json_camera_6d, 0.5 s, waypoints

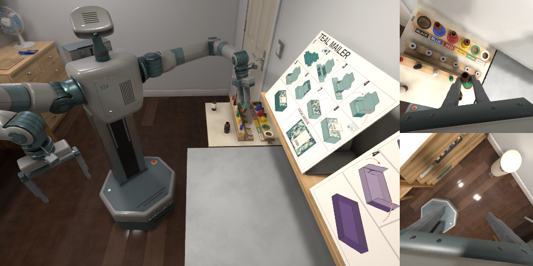R -454 181 734, 0 75 66, -73 46 -51, 128. L 259 -159 1218, 20 85 49, 55 32 -78, 32. Base. Camera 856, 0 -75 -66
{"right": {"position": [-0.454, 0.181, 0.734], "rotation": [0.684, 0.483, -0.546, -0.729, 0.456, -0.510], "gripper": 0.128}, "left": {"position": [0.259, -0.159, 1.218], "rotation": [0.813, -0.427, 0.397, 0.546, 0.318, -0.775], "gripper": 0.032}, "base": [0.000, 0.000, 0.000]}

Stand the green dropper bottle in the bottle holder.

{"right": {"position": [-0.454, 0.180, 0.734], "rotation": [0.684, 0.483, -0.547, -0.729, 0.456, -0.510], "gripper": 0.128}, "left": {"position": [0.347, -0.140, 1.209], "rotation": [0.806, -0.564, -0.180, 0.197, 0.542, -0.817], "gripper": 0.000}, "base": [0.000, 0.000, 0.000]}
